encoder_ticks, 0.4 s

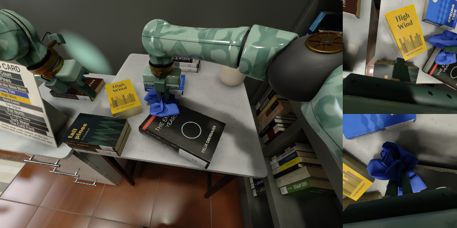R joints 114 -11 -104 57 134 -97 95, 572 92 825, 0 0 -100, 0 -100 0, 11. L joints 123 76 -100 123 116 -86 70, 508 310 884, 29 -20 -94, -5 -98 19, 0. Torso joints 167. Base. Head 9 52. Camera 223 11 1191, 61 9 -78, 15 -99 0
3347,1926,864,2693,3569,940,3127,11,3444,2916,912,3442,3370,1073,2847,0,167,0,0,2048,2146,2635

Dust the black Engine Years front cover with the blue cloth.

3337,1918,867,2653,3562,935,3099,6,3443,2916,912,3441,3371,1073,2846,0,167,0,0,2048,2145,2635
